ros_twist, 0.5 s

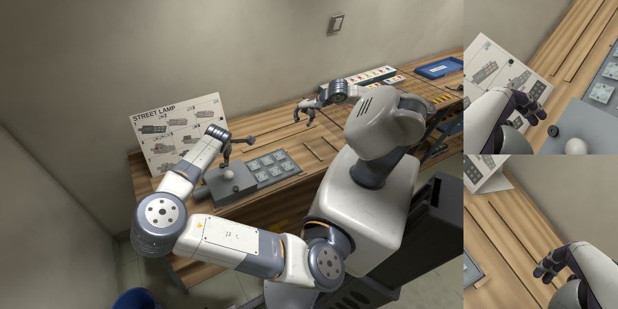R 352 -408 180, 0 0 -100, 99 -15 0, 42, tips 15 18 124, 24 75 126, 6 75 125, -10 40 66, -21 39 60. L 493 -9 202, 0 0 -100, -57 82 0, 55, tips 16 -12 124, 23 -82 125, 6 -81 125, -10 -40 66, -21 -39 60. Base. Camera 97 454 854, 43 -54 -72, -80 -60 -4

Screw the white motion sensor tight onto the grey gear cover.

right_twist: {linear: {x: 0.000, y: 0.000, z: 0.000}, angular: {x: 0.00, y: 0.00, z: 0.00}}
right_gripper: {position: 0.042}
right_thumb: {thumb_x: 0.000, thumb_y: 0.000, thumb_z: 0.000}
right_index: {index_x: 0.000, index_y: 0.000, index_z: 0.000}
right_middle: {middle_x: 0.000, middle_y: 0.000, middle_z: 0.000}
right_ring: {ring_x: 0.000, ring_y: 0.000, ring_z: 0.000}
right_little: {little_x: 0.000, little_y: 0.000, little_z: 0.000}
left_twist: {linear: {x: -0.001, y: 0.000, z: 0.009}, angular: {x: 0.00, y: 0.00, z: 0.00}}
left_gripper: {position: 0.055}
left_thumb: {thumb_x: 0.000, thumb_y: 0.000, thumb_z: 0.000}
left_index: {index_x: 0.000, index_y: 0.000, index_z: 0.000}
left_middle: {middle_x: 0.000, middle_y: 0.000, middle_z: 0.000}
left_ring: {ring_x: 0.000, ring_y: 0.000, ring_z: 0.000}
left_little: {little_x: 0.000, little_y: 0.000, little_z: 0.000}
cmd_vel: {linear: {x: 0.000, y: 0.000}, angular: {z: 0.000}}
